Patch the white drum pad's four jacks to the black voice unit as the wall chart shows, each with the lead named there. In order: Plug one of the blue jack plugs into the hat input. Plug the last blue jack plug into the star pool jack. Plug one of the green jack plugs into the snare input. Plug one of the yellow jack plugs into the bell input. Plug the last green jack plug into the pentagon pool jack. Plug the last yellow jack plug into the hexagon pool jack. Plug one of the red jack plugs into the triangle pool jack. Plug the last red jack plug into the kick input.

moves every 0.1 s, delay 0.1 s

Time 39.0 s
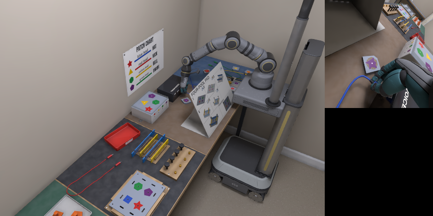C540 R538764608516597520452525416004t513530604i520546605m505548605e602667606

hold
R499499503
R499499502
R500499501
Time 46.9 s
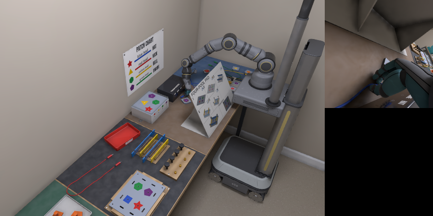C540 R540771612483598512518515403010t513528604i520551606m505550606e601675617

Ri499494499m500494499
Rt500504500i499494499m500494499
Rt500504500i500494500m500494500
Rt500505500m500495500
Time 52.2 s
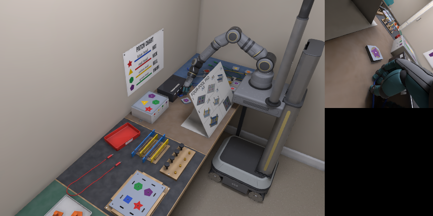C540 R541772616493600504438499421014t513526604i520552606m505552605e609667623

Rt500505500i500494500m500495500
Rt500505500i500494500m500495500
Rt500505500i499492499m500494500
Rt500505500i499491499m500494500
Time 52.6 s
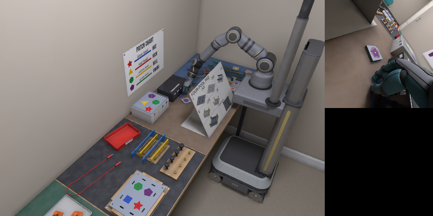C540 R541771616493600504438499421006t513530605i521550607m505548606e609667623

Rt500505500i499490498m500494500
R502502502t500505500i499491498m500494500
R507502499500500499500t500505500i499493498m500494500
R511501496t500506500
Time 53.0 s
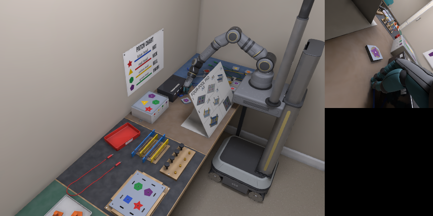C540 R541772617493600505438499422000t513534605i520541605m506542607e609667624

R516501494499500498500t500506499i499498499m500497498
R519502492498500497500t501510496i498495498m499494496
R520502491t502517494i497492497m498491495
R520501491498499497500t502521492i497491496m498489494
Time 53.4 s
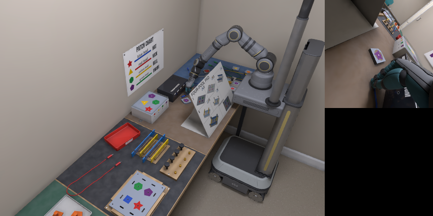C540 R545772615494600504438499422000t512535605i520539605m506541607e610665624

R520501491e505493498
R521501491498499497500e505493498
R520501491498500497500i496494497e505493498
R519501492e505494500
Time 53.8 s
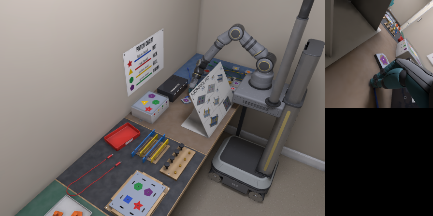C540 R551772612497600502438500421000t512538605i521538604m505541607e612662623

R514501494498500498500e503496500
hold
hold
hold
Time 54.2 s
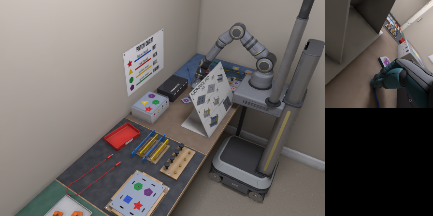C540 R555771610498600501438500422000t512538605i519539605m505541607e613660623

hold
R504502503500503499500
R507501506499507499500
R509501509499511499500
R509502510499512499500t502517493
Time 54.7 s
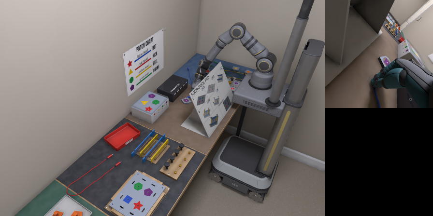C540 R555771611499600501437500423000t512539605i519539605m505541607e614660624

R507502509t502510496i499496498m499494495
Rt501497499i501507501m500503497
R503502504500502499500t501488500i501510501m500511500
Rt501486500m500509499
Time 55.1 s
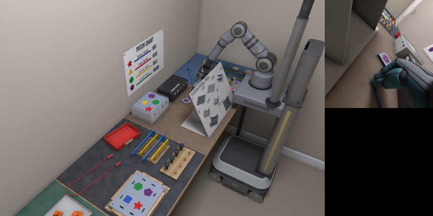C540 R557772613499600500428499430000t512540604i520541605m505544606e616659625

Rt501484501i500507500m500508500
R500500500t500493500i500506500m500506499
Rt500498500i500506500
R500497500500499500500t500498500i499507500m500504500
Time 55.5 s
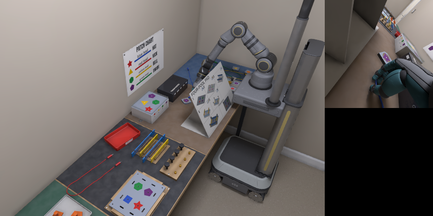C540 R558772614500600500428500431013t513526604i520550605m505553605e616659625

R498486499500494501500t500497501i499509500
R496473497500487503500i500505500
R493469495501478505500t500498500i500501500
R491471494502471507500
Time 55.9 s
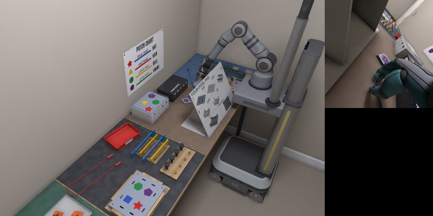C540 R557769613499600500432499427022t513523605i520558605m505556605e617657624

R490477493503467507500i500498500
R489481493503465507500
R489484492504465507500
R489486492505464507500
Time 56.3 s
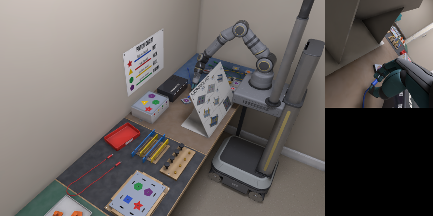C540 R554761611492600501455497411021t513523604i520557605m505556605e616656622

R489487492506465508500
R489488492507465508500
R489488492507465507500
R489489492508467507500e489506487
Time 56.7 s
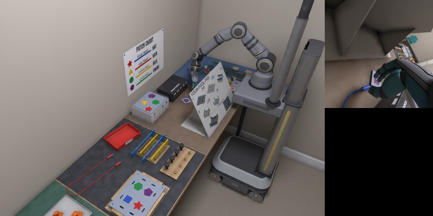C540 R550756608482598502498501400021t513523604i520556605m505556605e614658620

R492492494506476505500
hold
hold
hold
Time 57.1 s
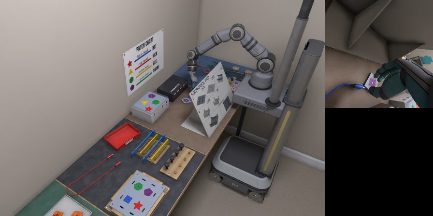C540 R547753606475597502527509404021t513523604i520556605m505556605e611659617

R500499501500499500500
hold
hold
hold
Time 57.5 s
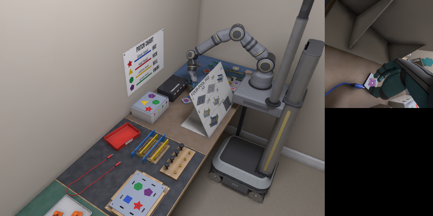C540 R547753606475597502529509405021t513523604i520556605m505556605e611660616

R500507502501494496500t500502500
R499515503502488492500t500508498i500497499m500497499
R498523503503483488500t500502500i500499500m500499500
R498526504503481487500t501508498i500496499m500496499
R498530504502480487500t500496501i500501501m500501501
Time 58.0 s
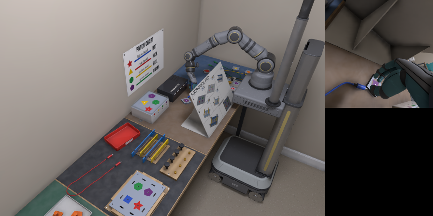C540 R547756606480598502536509407016t513526604i520555604m505555604e607665616

R499533504502481488500
R499533503501485490500
R500530502501490493500
R501521502
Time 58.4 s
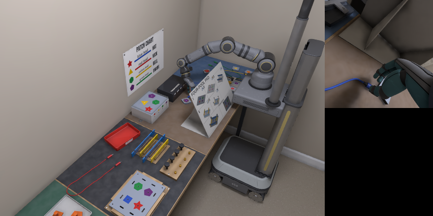C540 R546767607495600501558504418019t513524604i520555605m505555605e598681615

R501511501
hold
Rt500503500i500497500m500497500
Rt500505500i500495500m500495500
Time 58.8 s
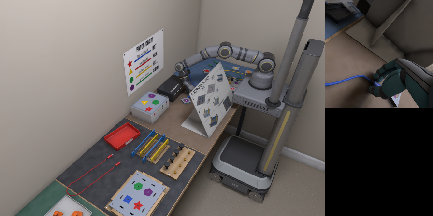C540 R547772608498600501561502421019t513523604i520555605m505556605e597688614

Rm500495500
Rt500504500i500494500m500495500
Rt500504500i500493499m500495500
Rt500499500i500492499m500499500
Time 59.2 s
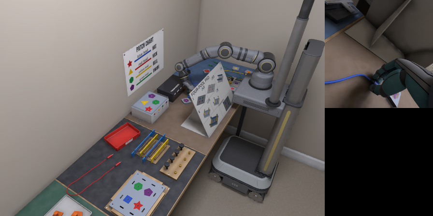C540 R547772607499600501561502421012t513528604i520553606m505551606e597688614

Ri500492499
Ri500495500
Rt500510497i499498499m500495498
Rt502519493i498495497m499491496
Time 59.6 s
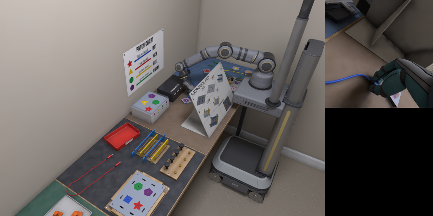C540 R547772607498600501561502421009t513526605i521546606m505550606e597688614

Rt503525490i497491495m499488494
R500501501t503522491
Ri498489495
hold
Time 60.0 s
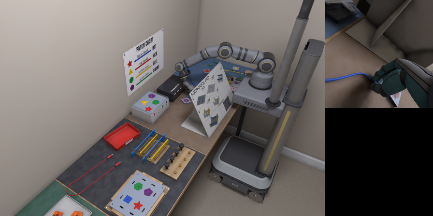C540 R547772608498600502561502421005t513530604i520547605m505549605e597688614

hold
R501490501500501501500
R501479502500504502500
R501471501499511505500
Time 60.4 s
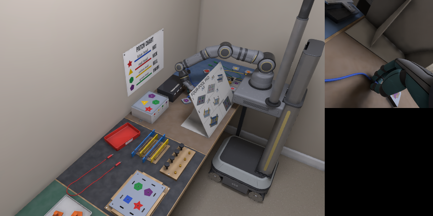C540 R547772608498600502561502421005t513530604i521546605m505548605e597687614

R501470500499519507500
R501475498498524509500
R501481497497527510500
R501486497496528511500
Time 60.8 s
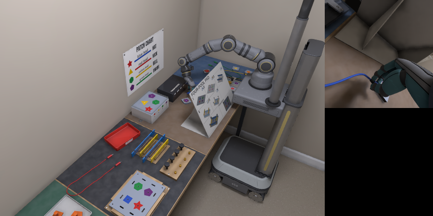C540 R546764607493600502551505414005t513530604i521546605m505548605e601675616

R500489497496528511500e523466506
R500491497495528511500e522471505
R500492496495528511500e522474506
R500493496493527511500e522479509
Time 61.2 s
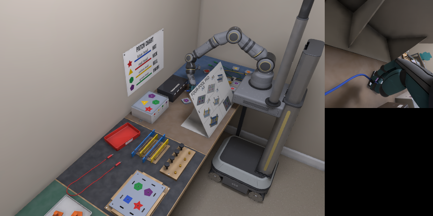C540 R546759606480598502518505402005t513530604i521546605m505548605e608664618

R500494496493527511500
R500495497492527511500
R500496497492525510500
R501497498494518507500
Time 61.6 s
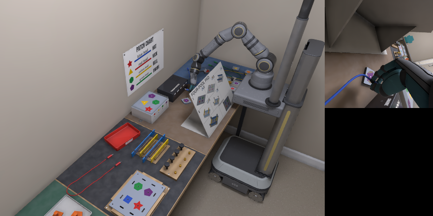C540 R545757605470595502491499400005t513530604i521546605m505548605e615657622

R501498499496510504500
hold
hold
hold
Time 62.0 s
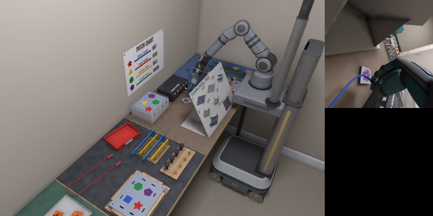C540 R545756604463593502472491404005t513530604i521546605m505548605e619656625

hold
R499502500501504493500
R497505500503508486500
R496507500504511481500
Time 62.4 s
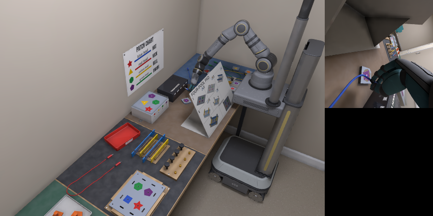C540 R545756604464593503471492405005t513530604i521546605m505548605e619656625

R495508500505512479500
R496508500506512479500
R495508500507512479500
R494508501508513479500
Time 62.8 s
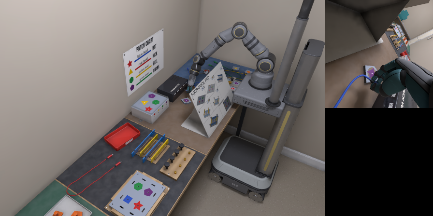C540 R545759604486599510459504409005t513530604i521546605m505548605e614656616

R491508502508513480500
R488507506507510484500
R485505509505507489500
R488502508503504494500
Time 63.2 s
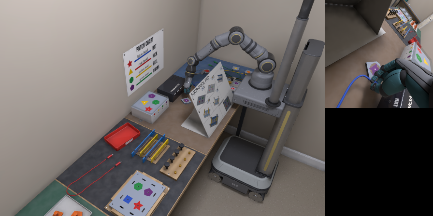C540 R542762605512597519450522416005t513530604i521546605m505548605e607661608

R493501505
hold
hold
hold
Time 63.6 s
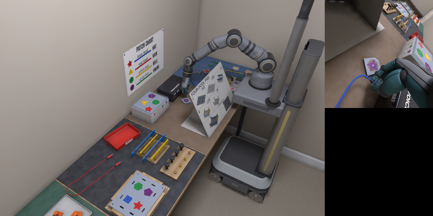C540 R540763607516597521449526418005t513530604i521546605m505548605e605664606

R499499501
R497499502500501501500
R497499503
R497499503
R498499502
hold
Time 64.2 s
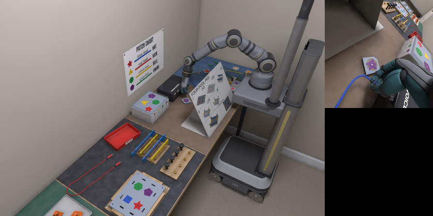C540 R539763607515597521448526419005t513530604i521546605m505548605e604665606

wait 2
R500499501
R499499502
R498499502
R498500503
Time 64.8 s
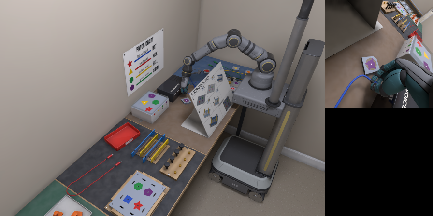C540 R538763607515597521448526419005t513530604i521546605m505548605e604665606

R498500503
R498500503
hold
hold
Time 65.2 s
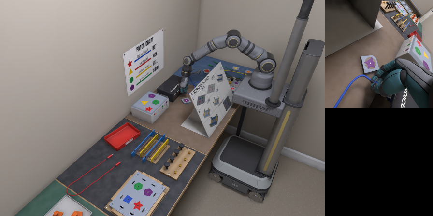C540 R538763608515597521448526419005t513530604i521546605m505548605e604666607

hold
R497499503
R495499504
R494499506
R493499508
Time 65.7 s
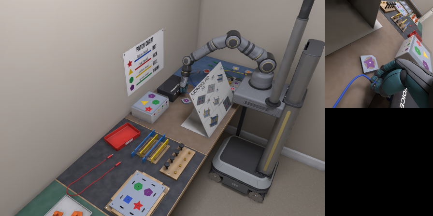C540 R537763608515597520448526418005t514530604i521546605m505548605e603666607

R493498509
R493498509
R492498509
R492499509
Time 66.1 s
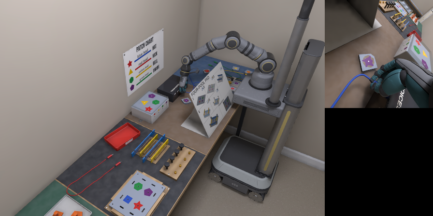C540 R536762609516597520448525418005t515530604i521546605m506549605e603668607

R493499509
hold
R496498506501500501500
hold
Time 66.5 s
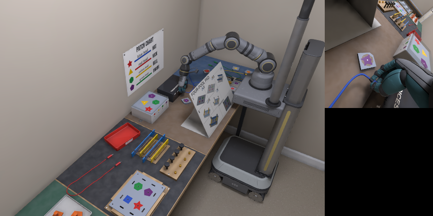C540 R535763610516597520448525418005t515531604i522547605m506549605e602669608

Rt499520491m499487494
hold
R498499504
R501500500
R503500498
R503500498
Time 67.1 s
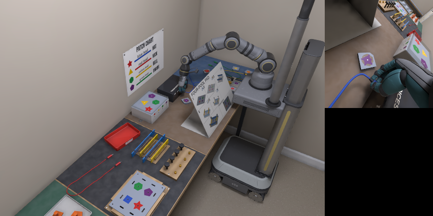C540 R535762610516597520449526418004t515531604i522547605m507549606e602669608

hold
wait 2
R500499501t501516494i497493497m498491495
R499499501t500506498i499498499m499497498
Rt500499500i500501500m500501500
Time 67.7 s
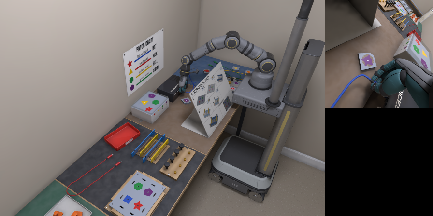C540 R535763609515597521448526418004t513530604i521546605m506549605e603668607

Rt500499500i501501500m501501500
Rt500499500i501502500m501502500
Rt500499500
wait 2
R503482500t500495500i500506500m500505500
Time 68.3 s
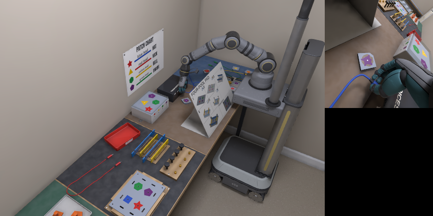C540 R535762609515597521448526418010t514527604i522549605m507551605e603668607

R505464502500501501500t499495500i499506500m499505500
R506449513500503506500t499496500i499506500e522466498
R505446527500506511500i499503500
R502456545500509516500
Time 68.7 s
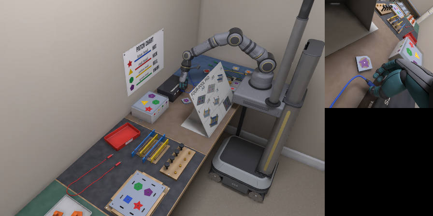C540 R536752611512597521446524419020t513523604i521555605m506556605e606662607

R498469559500512521500
R496482569500513523500
R495489573499514525500
R495493574498514525500
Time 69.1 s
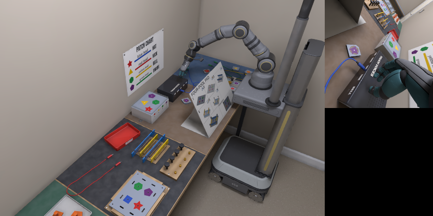C540 R534742629493598520433510427021t513523604i521556605m506556605e614654613

R496495575497515525500
R500497575497516523500
R506501574497516520500e515514538
R514507572497517515500
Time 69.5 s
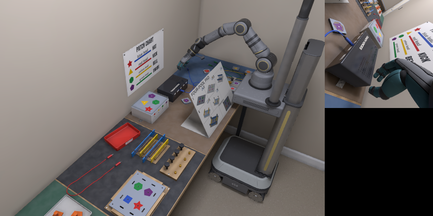C540 R532741652471594520422488439021t513523604i521556605m506556605e620655626

R522512568496518510500
R530517565496519506500
R535519562497519503500
R537521560497519501500
